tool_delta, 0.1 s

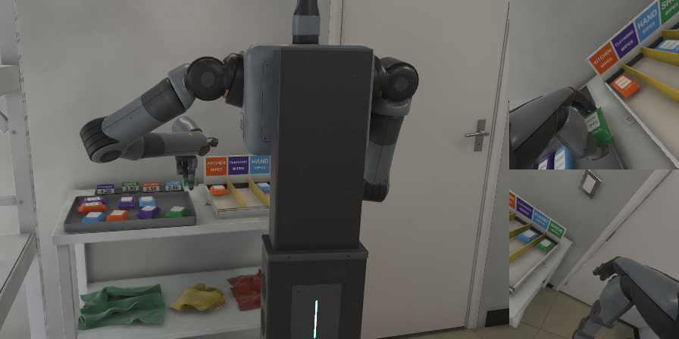R 391 259 1530, 0 100 0, -10 0 99, 96, tips 17 -13 122, 29 106 123, 6 107 125, -18 107 121. L -210 428 1538, 1 100 0, 22 0 -97, 55, tips 17 -12 124, 27 -83 125, 6 -83 124, -13 -41 63. Base. Camera 511, 0 24 97, 100 -2 0

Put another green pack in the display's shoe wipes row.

R500500500500500500500 L555509501500500500497t500499500i500501500m500501500r500500502 B500500500
